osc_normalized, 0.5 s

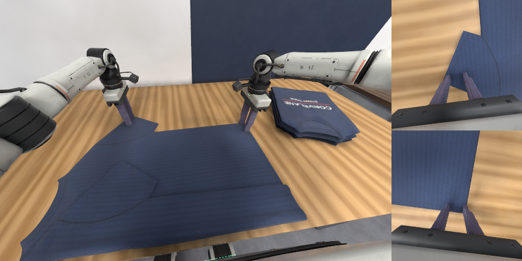R 543 -286 14, 0 0 -100, 100 0 0, 40. L 653 226 14, 0 0 -100, -100 -1 0, 40. Base. Head -8 45. Camera 149 -11 409, 70 -10 -71, -14 -99 0

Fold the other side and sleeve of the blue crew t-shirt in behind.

[0.000, 0.000, 0.007, -0.004, -0.002, 0.000, 0.42, 0.000, 0.000, 0.007, -0.002, -0.008, 0.000, 0.42, 0.000, 0.000, 0.000, 0.000, 0.000]
